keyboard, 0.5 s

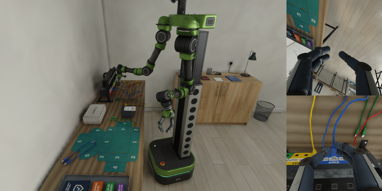R -310 779 1793, -15 99 -3, 7 -2 -100, 8, tips 0 -14 144, 12 9 146, -12 11 147. L 143 715 851, -24 88 -41, 93 33 16, 22, tips 0 20 146, 12 -19 147, -12 -19 147. Base. Camera 1706, 0 46 89, 100 1 0

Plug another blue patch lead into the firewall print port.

R> a15 f40 e1 l1 x8 L> x1
